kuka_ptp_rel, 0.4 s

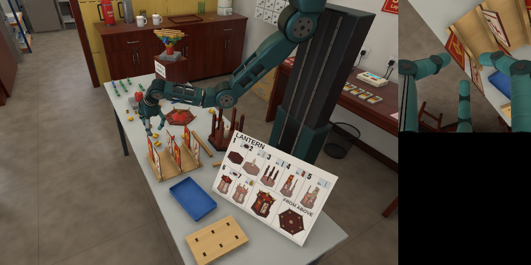R joints 28 32 70 -23 -69 -144, 528 -282 209, -1 1 -100, -47 88 1, 47, tips 0 -31 153, 28 16 153, -27 16 152. Torso joints 842. Base. Camera 746 592 896, -37 -69 -62, -89 45 2

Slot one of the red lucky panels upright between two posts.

PTP_REL {A1 -0.66, A2 1.89, A3 -3.76, A4 0.55, A5 2.54, A6 -0.69}
GRIP(46.4)
